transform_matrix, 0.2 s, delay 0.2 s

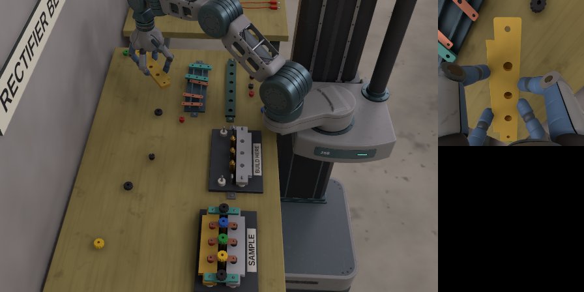R -152 -585 83, 0 -1 -100, -17 -99 1, 62, tips 0 -55 157, 26 0 157, 0 26 157, -56 0 158. Base. Camera 1127 -303 1122, -67 -2 -75, -4 100 1
matrix: 0.986 -0.168 -0.001 -0.152 -0.168 -0.986 -0.013 -0.585 0.001 0.013 -1.000 0.083; gripper: 0.062; thumb: 0.000 -0.055 0.157; index: 0.026 0.000 0.157; middle: 0.000 0.026 0.157; ring: -0.056 0.000 0.158
base: 0.000 0.000 0.000

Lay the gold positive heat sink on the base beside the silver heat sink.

matrix: 0.920 0.393 0.004 -0.074 0.393 -0.920 -0.005 -0.523 0.002 0.006 -1.000 0.089; gripper: 0.047; thumb: 0.000 -0.030 0.151; index: -0.009 0.000 0.136; middle: 0.000 -0.008 0.136; ring: -0.016 0.000 0.147
base: 0.000 0.000 -0.001
